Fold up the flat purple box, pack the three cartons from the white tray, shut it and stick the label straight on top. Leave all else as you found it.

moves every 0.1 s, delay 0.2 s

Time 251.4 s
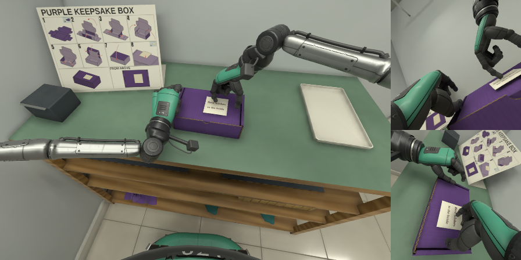C553 R524593350514599492416516552041t515510624i513589625m506544574r490540566l479539560e600537285 L485591358516550585491586450011t515470623i515431625m507457574r490460566l478461560e399557283 E503547

R503506479i503495500 Lt500517502
R511505487i502494500
R517505496i502493501 Lt499518502
R516504509i501493501 Lt499519502
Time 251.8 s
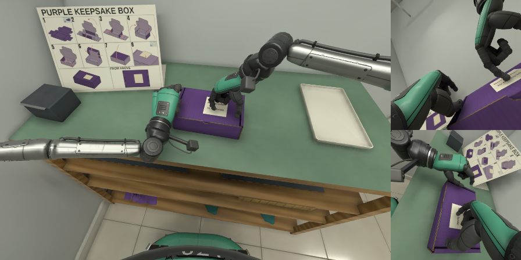C553 R524594342514599493416515551041t515510624i514589625m506544574r490540566l479539560e604537282 L485591358517550585491587451012t515470623i515431625m507457574r490460566l478461560e399557283 E503547

R511504519i500493501 Lt499520502
R507504524i499495500 Lt499521501
R506504525i499498500 Lt499521501
R504503525i498501500 Lt499522501
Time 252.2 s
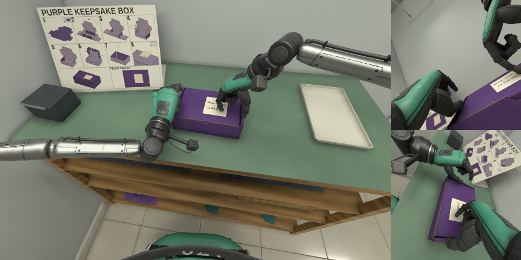C553 R529594345513599492415516551037t515510624i517582626m506544574r490540566l479539560e605537281 L485591358516550585491587451013t515471624i515431625m507457574r490460566l478461560e399557283 E503547

R500503523i498504500
R490503517i498506500 Lt499522501
R481503510i498508501
R477503505i498510501 Lt499523501
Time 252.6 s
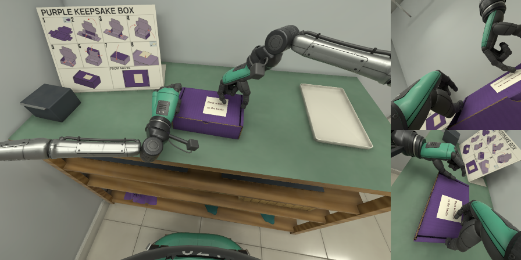C553 R530594354514599491415516551034t515510625i516576625m506544574r490540566l479539560e600538285 L485591358516550585491587451014t515473624i515431625m507457574r490460566l478461560e399557283 E503547

R477504502i499511501e487496509
R483505493i499511500e495497504
R490505483i500511500e505498497 Lt500523501
R494506477i501510500e509501494 Lt500524502
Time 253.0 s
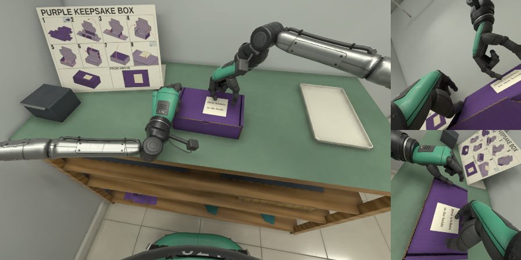C553 R521593356514599492416516551035t515510625i514578625m506544574r490540566l479539560e594537289 L485591358516550585491587451015t515474624i515431625m507457574r490460566l478461560e399557283 E503547

R495506475e508502494
R495506475i503502500e508501494 L499508500
R495506478i503498500e507499495
R497506486i503496500 Lt500523500
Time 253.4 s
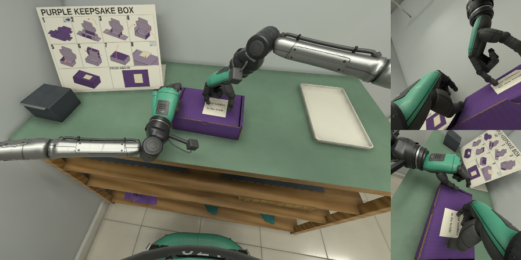C553 R518593348514599493416516552041t515510624i513590625m506544574r490540566l479539560e597537287 L485590358516550585491587451016t515475625i515431625m507457574r490460566l478461560e399557283 E503547

Ri503495501
Ri503494501 Lt499524500
Ri502493501
Ri502493501
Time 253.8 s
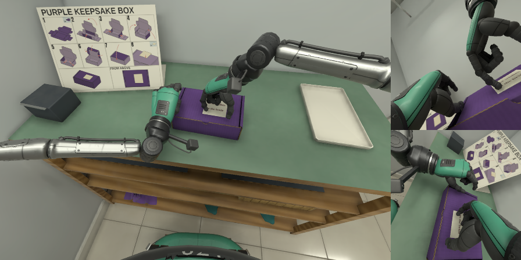C553 R517594342513599493416515552041t515510624i515589625m506544574r490540566l479539560e600537286 L485590358517550585491587451016t515474625i515431625m507457574r490460566l478461560e399557283 E503547

R501503499t500495500i502499501 L500507500t499528499i500497500
R503494499t500489500i502506501 L499499501t499535497i500492500
R505482499t500485500i502514500 L498489503t500542495i500487500
R512473502500501501500t500487499i500512499 L494482505t500545493i500484500
R521472502502502502500t500493500i498506499 L488479507t498540491i500483500
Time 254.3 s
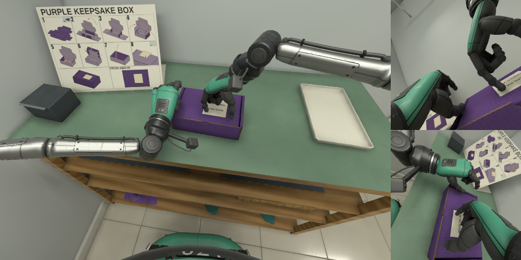C553 R517592341514599491416517551050t515502625i517591626m506544574r490540566l479539560e600536285 L485588358517550585491587451028t516484625i515425625m507456574r490460566l478461560e399556282 E503547

R532476503503503504500 L479481511t498531491i500487500e485483492
R539480504504504506500 L472484515t498520492e483482489
R542483506504505506500 L470485518t498495501e483484488
R540484505503505505500 L472486517t498482505e485487488
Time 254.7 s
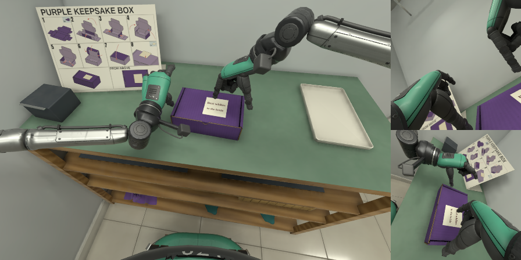C553 R528581343509599494417511555065t515492624i515601625m506544574r490540566l479539560e606533280 L479580362516551585491586450078t516523619i515405626m507456574r490460566l478461560e394551280 E503547

R533487504503504505500 L476489513e489490490
R525490503503503504500 L482491510t499488504
R514495501 L491496505t500496502
L497498502t500498501
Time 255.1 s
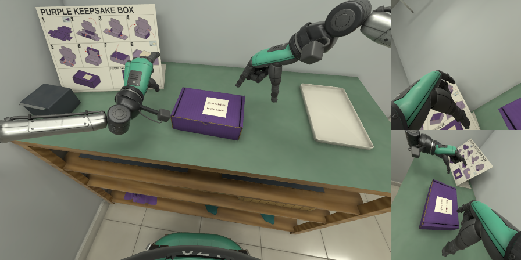C553 R543575345501600500420501560065t515493624i515601625m506544574r490540566l479539560e616532268 L467574369516551585491586450063t515508623i515404625m507456574r490460566l478461560e388545275 E503547

hold
Lt500498499
R500500500 Lt500498499
hold
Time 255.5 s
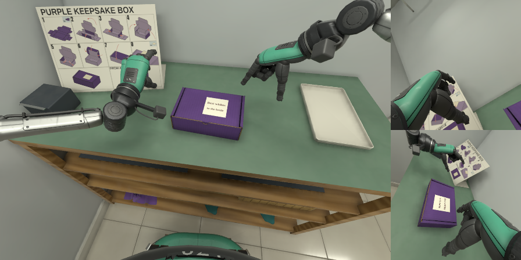C553 R545574345500600500421500561065t515493624i515601625m506544574r490540566l479539560e618532266 L466574370516550585491586450059t515504625i515404625m507456574r490460566l478461560e387544274 E503547

R500500500
hold
hold
hold
